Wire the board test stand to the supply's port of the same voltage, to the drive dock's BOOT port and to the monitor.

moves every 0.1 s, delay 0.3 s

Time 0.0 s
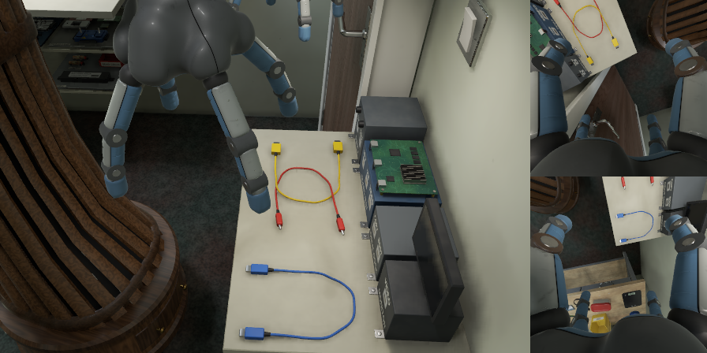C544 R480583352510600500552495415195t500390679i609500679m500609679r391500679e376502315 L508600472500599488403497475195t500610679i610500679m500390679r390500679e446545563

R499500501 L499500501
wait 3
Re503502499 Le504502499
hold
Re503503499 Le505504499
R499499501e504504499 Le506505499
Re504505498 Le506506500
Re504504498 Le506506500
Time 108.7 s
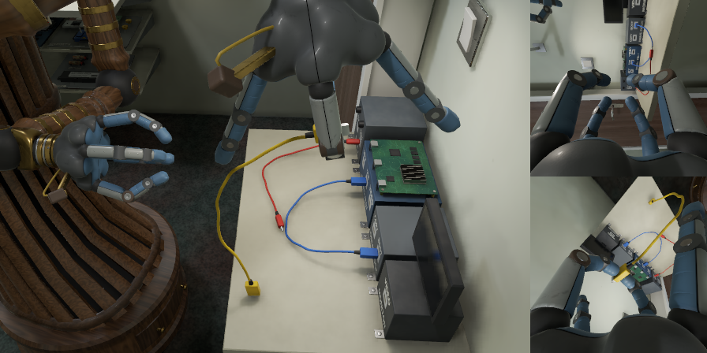C544 R515585352523597499505500600005t500488662i630500670m502513662r377500675e406544316 L450636405600503494493571430048t500534678i533500679m500466679r467500679e402664506

R498536523500500505500e515513509
R497535529500500505500
R496534531500500505500
R497533532500500504500
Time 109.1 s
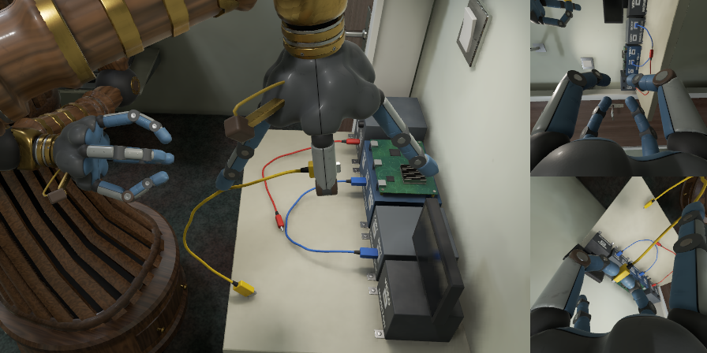C544 R515602356515599499505500600005t500488662i630500670m502513662r377500675e410552318 L450636405600503494493571430048t500534678i533500679m500466679r467500679e402664506

R497532532500500504500e515514512
R496533533500500504500e517513514
R496533535500500503500e517516515 L500500501
R495533538500500502500e515519515 L506500501
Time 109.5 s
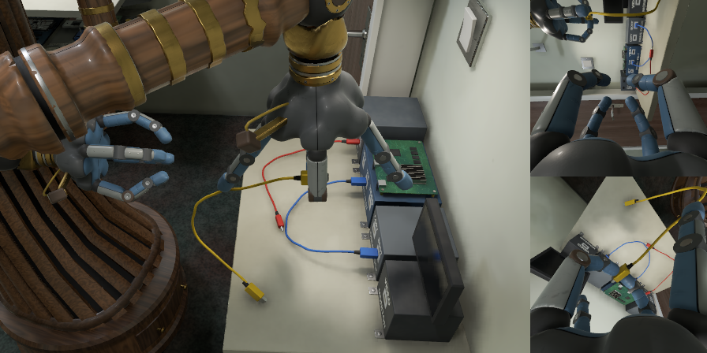C544 R514617369508600500506500600005t500488662i630500670m502513662r377500675e417559322 L450636405600503494493571430048t500534678i533500679m500466679r467500679e403664506

R495530539500500502500e517516517 L513499501
R496527536500500502500e515514516 L521499500
R497524532e513513515 L527498500
R498518526e510510512 L530497500
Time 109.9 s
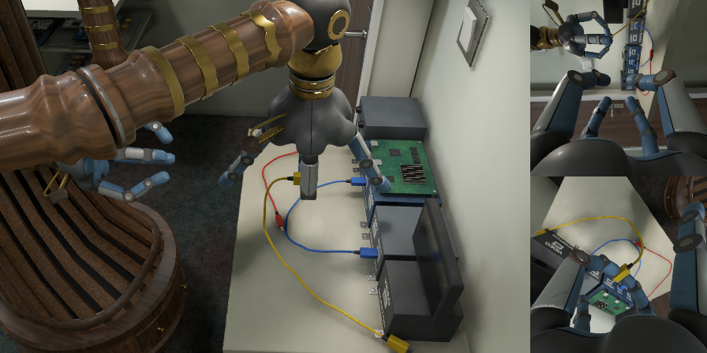C544 R513632384502600499506500600005t500488662i630500670m502513662r377500675e424566328 L451636405600503494494571430048t500534678i533500679m500466679r467500679e403664506

R498513520 L528498500
R499508512 L520498501
R499503506 L511499501
R499500502501500500500 L504500501
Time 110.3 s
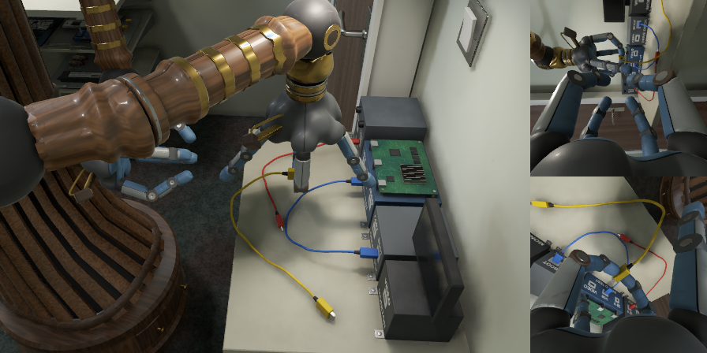C544 R512643398500600499506501600005t500488662i630500670m502513662r377500675e429571334 L463635404600503495494571430048t500534678i533500679m500466679r467500679e405664507

hold
hold
hold
hold
